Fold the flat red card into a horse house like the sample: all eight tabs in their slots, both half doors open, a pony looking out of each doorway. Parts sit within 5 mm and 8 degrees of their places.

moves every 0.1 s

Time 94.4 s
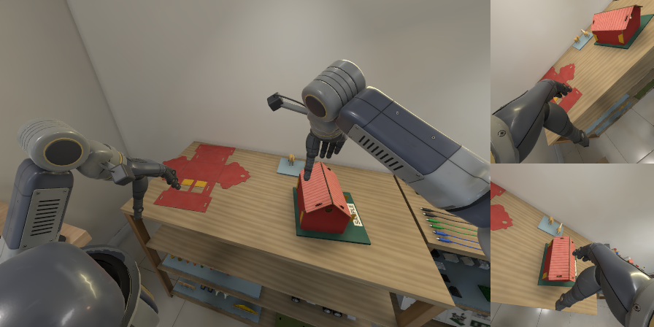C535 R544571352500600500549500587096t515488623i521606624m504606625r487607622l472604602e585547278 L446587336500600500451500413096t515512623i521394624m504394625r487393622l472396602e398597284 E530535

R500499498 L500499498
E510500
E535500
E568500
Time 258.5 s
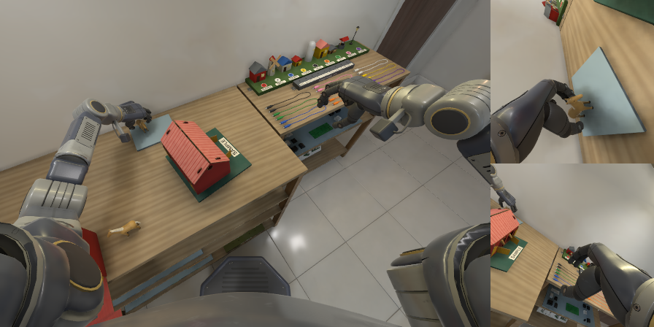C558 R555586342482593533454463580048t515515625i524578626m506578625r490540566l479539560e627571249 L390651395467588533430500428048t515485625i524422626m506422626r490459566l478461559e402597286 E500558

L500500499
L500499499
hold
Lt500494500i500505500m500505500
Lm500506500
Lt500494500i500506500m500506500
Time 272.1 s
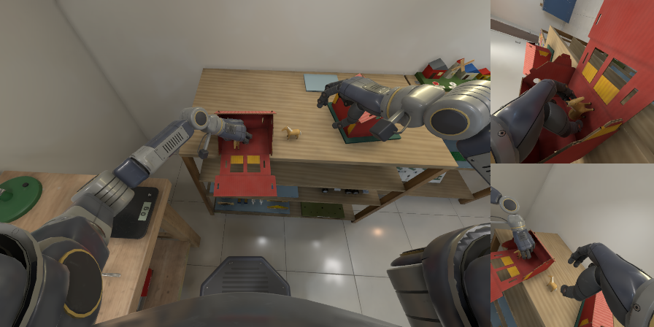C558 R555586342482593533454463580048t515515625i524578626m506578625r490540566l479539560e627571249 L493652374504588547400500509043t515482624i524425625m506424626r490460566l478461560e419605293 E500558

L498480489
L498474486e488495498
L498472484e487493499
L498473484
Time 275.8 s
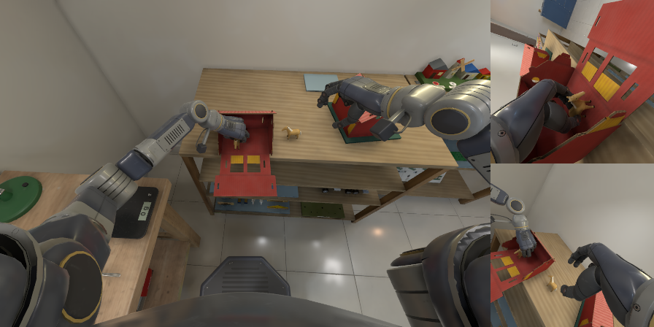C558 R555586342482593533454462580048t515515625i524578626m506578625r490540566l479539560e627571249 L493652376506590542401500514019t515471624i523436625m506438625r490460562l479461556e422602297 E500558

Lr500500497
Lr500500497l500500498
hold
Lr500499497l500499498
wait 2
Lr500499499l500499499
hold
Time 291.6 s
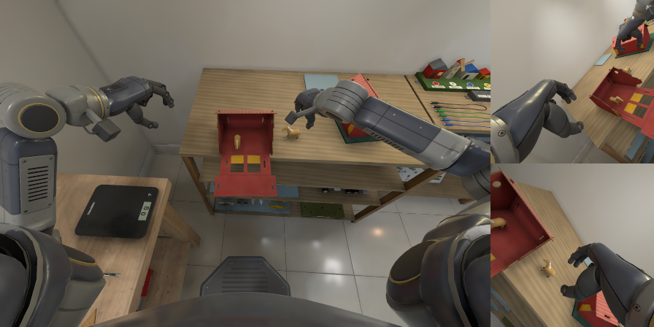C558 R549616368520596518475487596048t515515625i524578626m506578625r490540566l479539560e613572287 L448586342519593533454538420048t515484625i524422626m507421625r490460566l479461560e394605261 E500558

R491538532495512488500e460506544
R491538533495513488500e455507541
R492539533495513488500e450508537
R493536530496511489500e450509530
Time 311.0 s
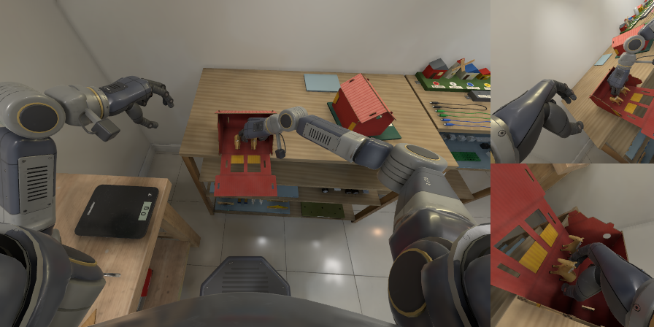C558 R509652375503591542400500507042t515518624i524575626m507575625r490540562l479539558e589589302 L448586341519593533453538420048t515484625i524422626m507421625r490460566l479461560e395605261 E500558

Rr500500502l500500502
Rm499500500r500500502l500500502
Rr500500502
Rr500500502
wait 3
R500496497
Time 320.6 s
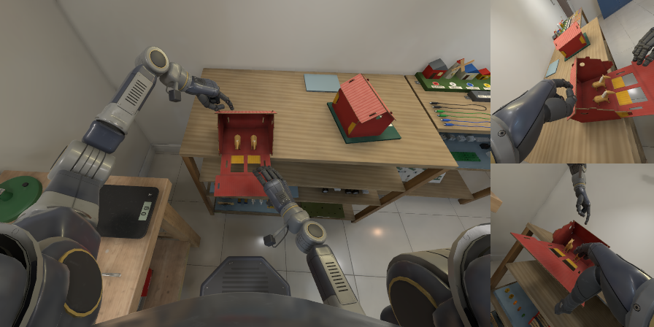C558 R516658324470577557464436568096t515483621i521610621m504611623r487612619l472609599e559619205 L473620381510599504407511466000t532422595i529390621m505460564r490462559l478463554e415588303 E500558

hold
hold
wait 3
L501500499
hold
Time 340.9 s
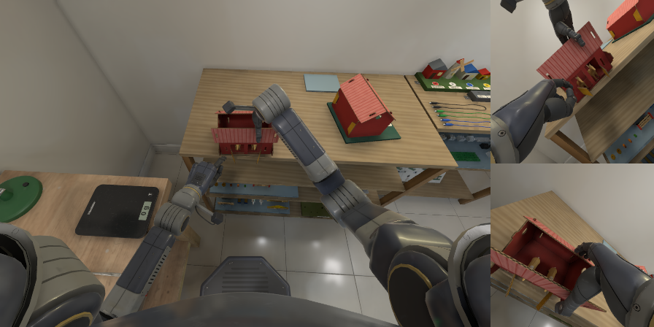C558 R512626369500600505500495600096t516484619i521613619m504614620r488615617l472608600e563613292 L475650333513584552469553421000t532422595i528390621m505460564r490462559l478463554e430622215 E500558

R500501502r500499500
R500498506
R500498505
R500498503499500500500t500500501i500501500r500501500
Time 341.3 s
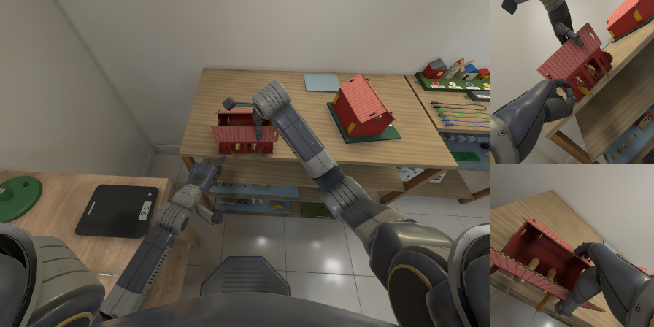C558 R512625370500600503500497600096t516484619i521611620m504612621r488614617l472608600e562612294 L475650333513584552469553421000t532422595i528390621m505460564r490462559l478463554e430622214 E500558

R500497502498500500500 L500500499
R500497502t499501501l500499501
R500497502498500500500t499504502i500498501r500499500
R500498502m500499501l500498501
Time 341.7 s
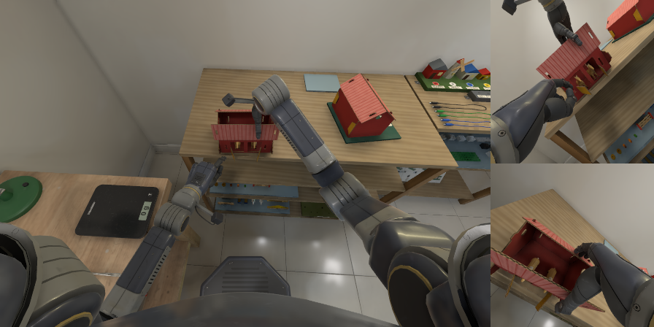C558 R512624372500600500500500600096t515485621i521612620m504612621r488614617l472607600e561610296 L475650333513584552469553421000t532422595i528390621m505460564r490462559l478463554e430621214 E500558

R500498502498500500500t500504501m500498501
R500499502498500500500i500498501r500501500l500499501
R500499502498500500500m500498501
R501499502498500500500
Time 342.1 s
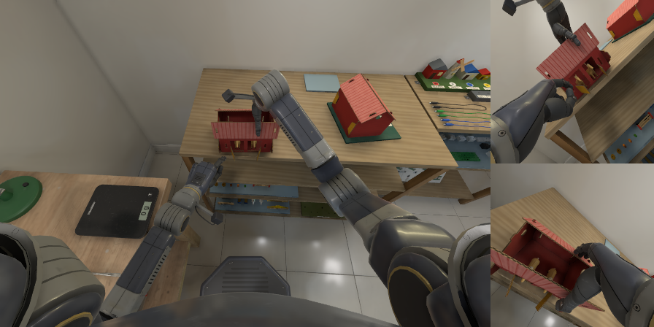C558 R512624373500600498500502600096t515488622i521610621m504611622r488615617l472606601e561608298 L475650333513584552469553421000t532422595i528390621m505460564r490462559l478463554e430621214 E500558

R501499502498501500500m500498501r500499500
R500499502498501500500
R500499502497500500500t501501501l500499501
R500500502497500500500
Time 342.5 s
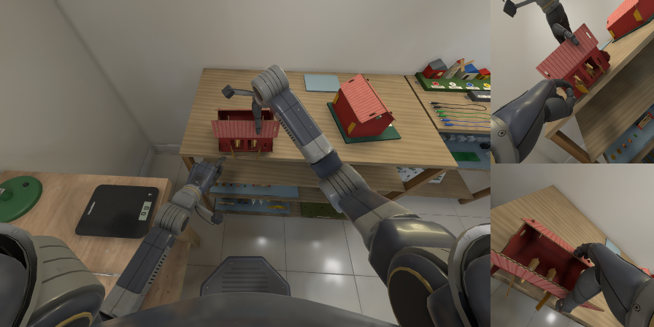C558 R512623374500600495501505600096t515488622i521609621m504610623r488614617l472605602e560606300 L475650333513584552469553421000t532422595i528390621m505460564r490462559l478463554e430621214 E500558

R500500502497500499500r500501500
R501499502497499499500t500502501i500499501
R501499502497499500500
R500500502497500500500i500498501m500498501r500499500
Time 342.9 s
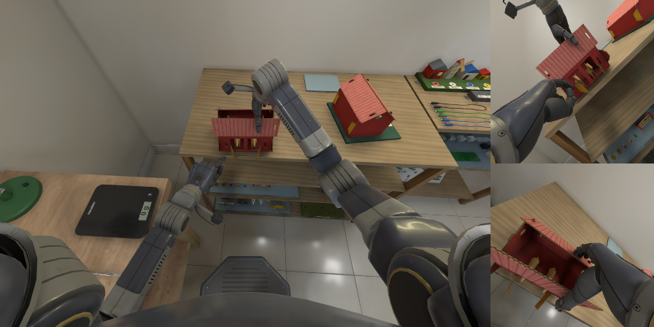C558 R512623375501600490500510600096t516489623i521609622m504609623r488615617l473603603e559604302 L475650333513584552469553421000t532422595i528390621m505460564r490462559l478463554e430621214 E500558

R500500501498500500500t500502500l499500500
hold
Ri500499501r500501500
hold
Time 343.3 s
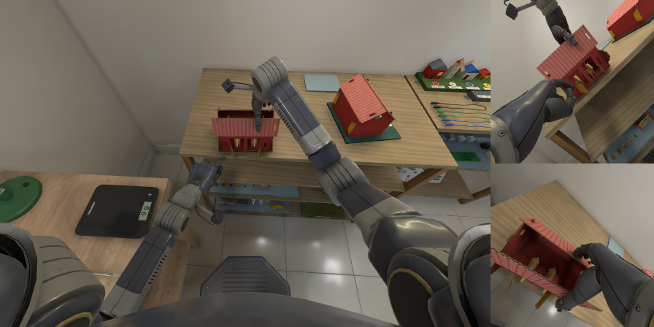C558 R512623376501599489500511599096t516490623i521608623m504608623r488614617l472602604e559603302 L475650333513584552469553421000t532422595i528390621m505460564r490462559l478463554e430621214 E500558

Rt499501501i500498501
Rm500499501r500499500
R500501501498500500500t500501500i500499500l500501500
R500503505496500500500t501500500i500501500m500500499r500501500
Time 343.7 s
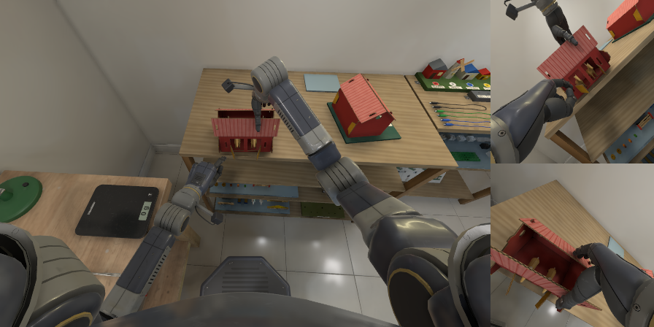C558 R512623376501599488500512599096t515490623i521607623m504607624r488614617l472602604e558603303 L475650333513584552469553421000t532422595i528390621m505460564r490462559l478463554e429621214 E500558

R500504508494500500500m500500499r500499501
R501504510494500500500r500496503
R500504509494500500500t500501500l500499500
R500504508494501500500
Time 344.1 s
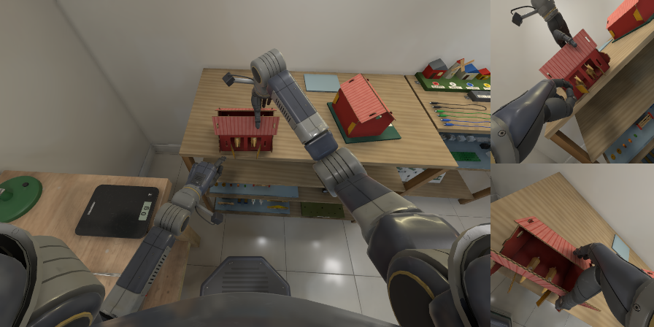C558 R512625380501598479500521598096t516489623i521608623m504608623r488611620l472602604e556598307 L475650333513584552469553421000t532422595i528390621m505460564r490462559l478463554e430621214 E500558

R500504508494501500500m500500501
R500505509493500500500i500499500
R500506509494500500500t500501500
R500508508495500499500
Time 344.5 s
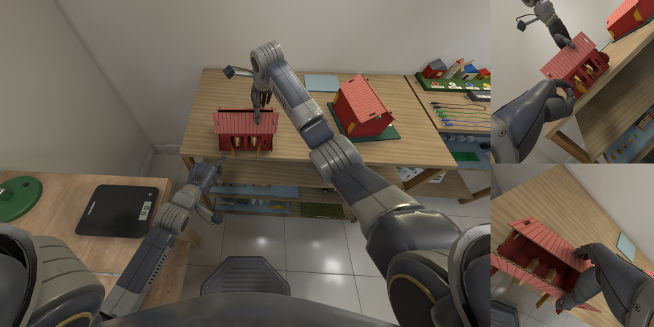C558 R511626384501596471500529596096t515490623i521608623m504609623r488610620l472601603e552592311 L475650333513584552469553421000t532422595i528390621m505460564r490462559l478463554e430621215 E500558

R500509507496500499500t501502500
R501509507
R501509506m500498501
R501508505
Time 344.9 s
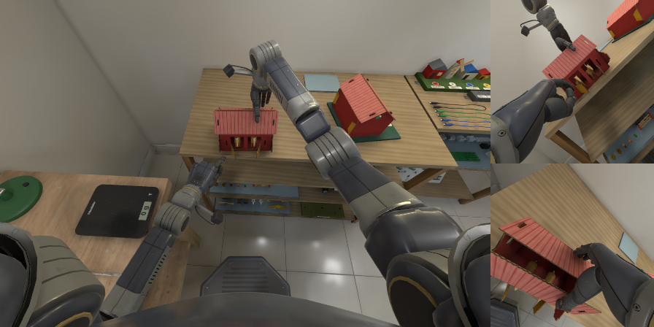C558 R511628388502595469500531595096t516490622i521608623m504609623r488610620l472601603e549588313 L475650334513584552469553421000t532422595i528390621m505460564r490462559l478463554e430622215 E500558

R501508505500501500500
R501508505501501500500
R501508505503500500500t500504501
R501508504506500500500m500499500
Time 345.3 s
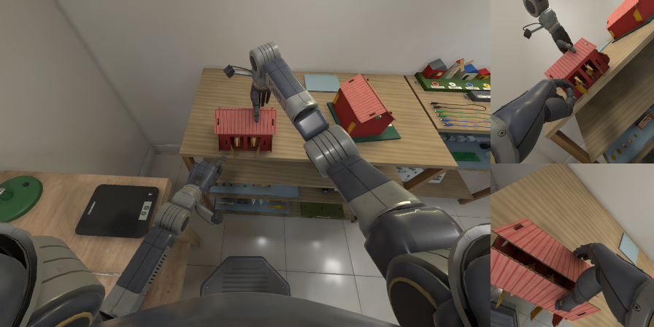C558 R511630390502596471501529596096t516488622i521608623m504607624r488610620l472601603e548587313 L475650334513584552469553421000t532422595i528390621m505460564r490462559l478463554e430622215 E500558

R501507502507500500500t500505501
R501508500505500500500
R501510499504500500500t500506501
R501510499504500500500t500506501
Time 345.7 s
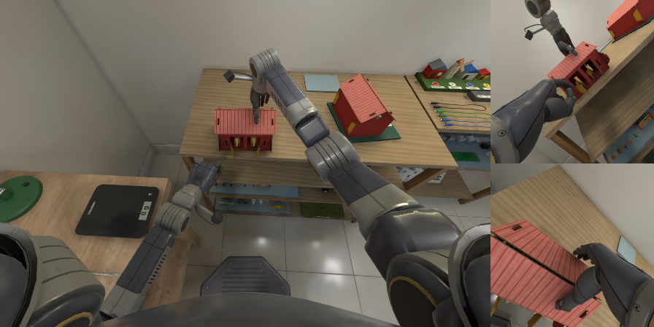C558 R511632391501597477500523597096t516489622i521608623m504607624r488610620l472601603e550591311 L475650334513584552469553421000t532422595i528390621m505460564r490462559l478463554e430622215 E500558

R502512499504500500500
R502515499
R502517499504500499500t501508502
R502518499505500499500t501510502
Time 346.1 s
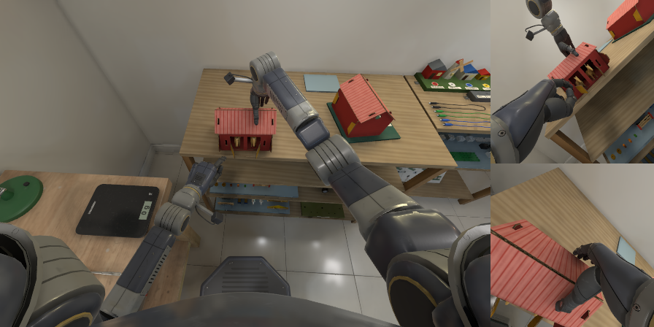C558 R511633392501598479500521598096t515486621i521608623m504607624r488610620l472601603e551593311 L475650334513584552469554421000t532422595i528390621m505460564r490462559l478463554e430622216 E500558

R502517499
Rt502514503
Rt502515503
Rt503516503
hold
L501500501
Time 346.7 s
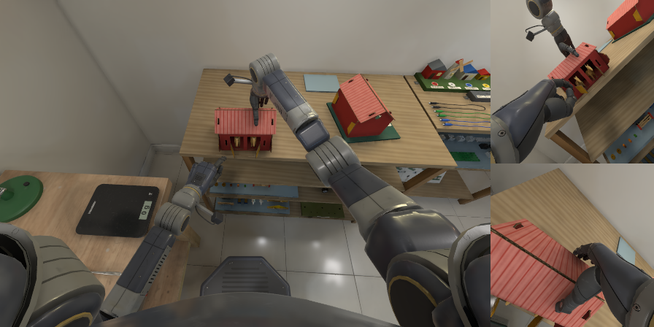C558 R511634392501598480500520598096t515486621i521608623m504608624r488610620l472601603e551593311 L475650334513584552469554421000t532422595i528390621m505460564r490462559l478463554e430622216 E500558

hold
Rt503515503
Lt500502502i500500501
Lt499516516i499501502m500501512
Rt503514503 Lt494543529i497503502m500489540r500500502l500500501
Lt489568527i496504502m500458556r500499505l501499503
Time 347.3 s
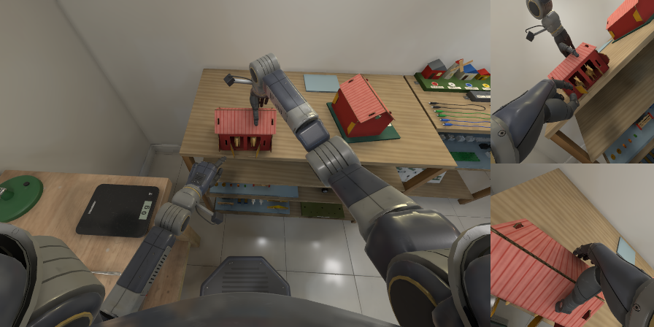C558 R511634392501598480500520598096t515486621i521608623m504608624r488610620l472601603e551593311 L475650334513584552469554421000t531439612i527391623m505461582r490463559l478463554e430622216 E500558

Lt486570512m501436544
Rm501498501 Lt488549499m501446518l501499504
Lm501472502
Rt503513503 Lm501491499r500499501
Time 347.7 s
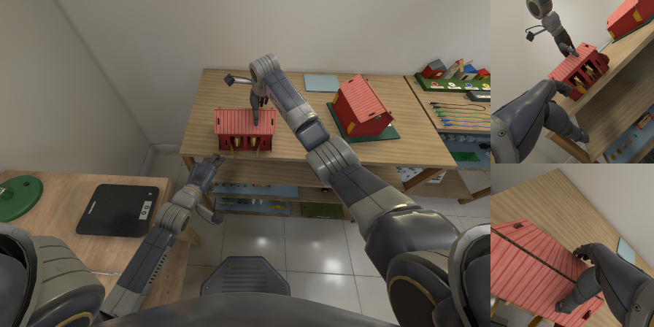C558 R511634392501598480500520598096t515485621i521608623m504608624r488610620l472601603e551593311 L475650334513584552469554421096t516509624i524394624m506396626r490461564l479462559e430622216 E500558

Lr500499501
Lr500499501
Rm500498500 Lr500499501
R502513498505501500500e510513492 Lr500499501
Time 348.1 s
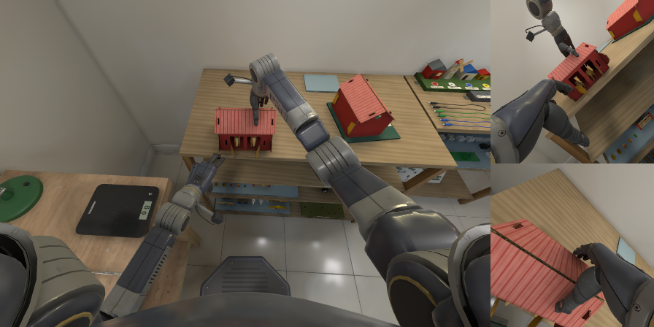C558 R511633392501598480500520598096t515485621i521608623m504607624r488610620l472601603e551593311 L475650334513584552469554421096t515512623i524394624m507394626r490460565l479461559e430622216 E500558

R502504495508501500500
R501495492511501500500
R499488490512501500500
R499485491511501500500m500501500
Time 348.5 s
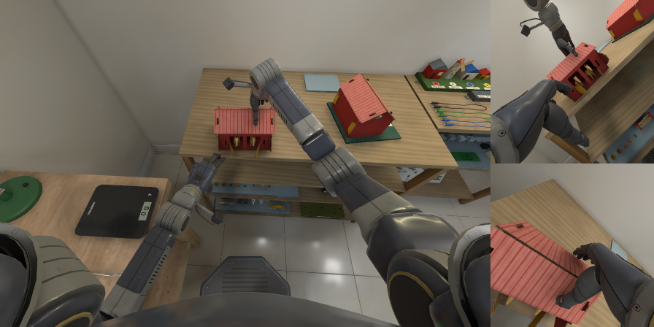C558 R511630388501600492501508600095t517497624i521608623m504606624r488610620l472601603e555598306 L475650333513584552469553421096t515512623i524394624m507394626r490460566l479461560e430622214 E500558

R499489494t501502501
Rt498492499i500501500m500502500l500507496
Rt498489498m500502500
Rt498490498m500502500l500504498
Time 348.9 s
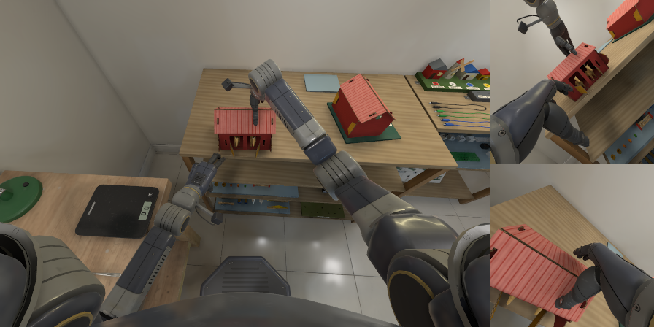C558 R511628388501600496501504600096t516489623i521609623m504608624r488610620l472607600e557600305 L475650333513584552469553421096t515512623i524394624m507394626r490460566l479461560e430621214 E500558

Rt499494498i500500499
hold
hold
hold
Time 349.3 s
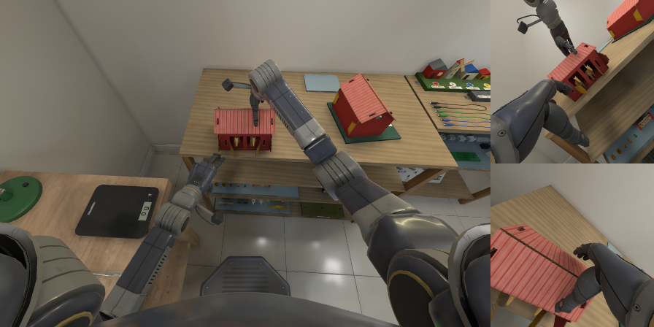C558 R511628388501600496501504600096t515485621i521609622m504609624r488610620l472607600e557600305 L475650333513584552469553421096t515512623i524394624m507394626r490460566l479461560e430621214 E500558

Le510502497
Le516503495
Le516502496
Le514501497
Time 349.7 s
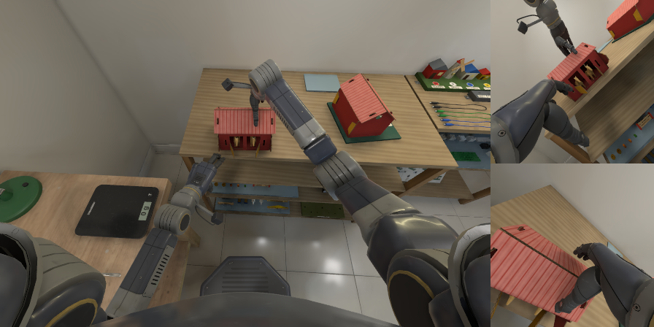C558 R511628388501600496501504600096t515485621i521609622m504609624r488610620l472607600e557600305 L475650333513584552469553421096t515512623i524394624m507394626r490460566l479461560e435622212 E500558

Le514501497
R500499498t500501501i500499501m500497501r500496501l500496503 L500500500500501501500t500492502i500506502m500503500e513502498
R498491495504500500500t500508503i500491503m500495501r500494501l500494503 L498496503501506505500t500483502i500517502m500511500e501504507
R494482493507500500500t500504502m500495501r500495501l500496503 L496491506501511509500t500485501m500511500
